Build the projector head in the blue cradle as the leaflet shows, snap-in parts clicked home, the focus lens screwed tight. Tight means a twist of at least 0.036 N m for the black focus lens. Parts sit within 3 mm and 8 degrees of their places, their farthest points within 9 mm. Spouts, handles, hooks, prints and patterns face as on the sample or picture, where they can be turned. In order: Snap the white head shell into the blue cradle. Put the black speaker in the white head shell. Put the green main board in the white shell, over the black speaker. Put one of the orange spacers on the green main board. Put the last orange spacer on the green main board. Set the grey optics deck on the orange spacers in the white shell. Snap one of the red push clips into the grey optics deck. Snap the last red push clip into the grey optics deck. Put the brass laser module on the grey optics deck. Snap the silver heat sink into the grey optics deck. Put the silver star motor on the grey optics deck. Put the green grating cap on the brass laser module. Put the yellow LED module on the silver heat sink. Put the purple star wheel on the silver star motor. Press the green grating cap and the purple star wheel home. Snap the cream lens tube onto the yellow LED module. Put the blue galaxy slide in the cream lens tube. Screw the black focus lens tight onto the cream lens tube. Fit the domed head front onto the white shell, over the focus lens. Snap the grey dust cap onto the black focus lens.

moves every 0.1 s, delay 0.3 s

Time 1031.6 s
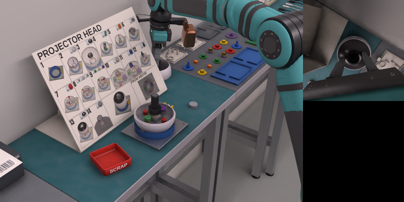C533 R503691604490599499490500600053

R500499499501500500490
R500498499501500500490
R500493499500500500490
R501486498
R505474496
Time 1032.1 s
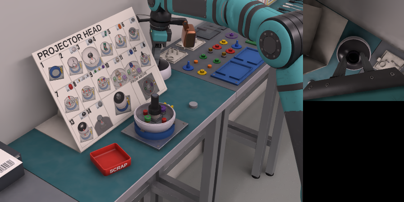C533 R503691604490599499490500600040

R511465494
R522458490
R531457485
R537461481500499500500
R537467478
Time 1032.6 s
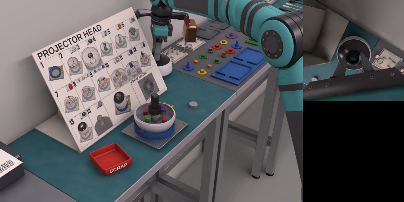C533 R505684603490599499490500600040

R531473473
R524476468500499500500
R514479460
R506482454
R497485447
